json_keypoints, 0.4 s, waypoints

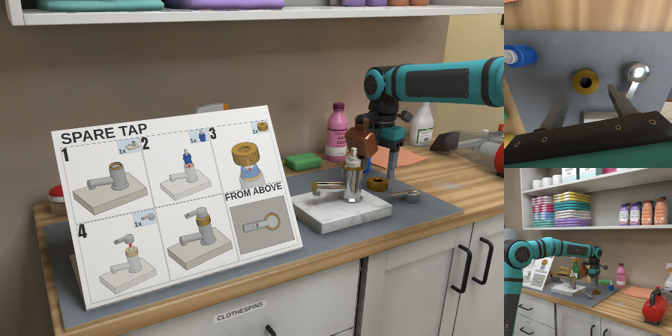R 747 -12 65, 0 0 -100, -95 -31 0, 71. Base. Camera -143 729 486, 86 -37 -35, -40 -92 0
{"arm": {"points": [747.4, -12.4, 185.3, 790.5, 1.5, 65.2, 703.8, -26.5, 65.4]}, "base": [0.0, 0.0, 0.000]}

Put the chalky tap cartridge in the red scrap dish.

{"arm": {"points": [694.1, 82.7, 285.1, 721.8, 86.8, 165.1, 666.1, 79.4, 165.2]}}
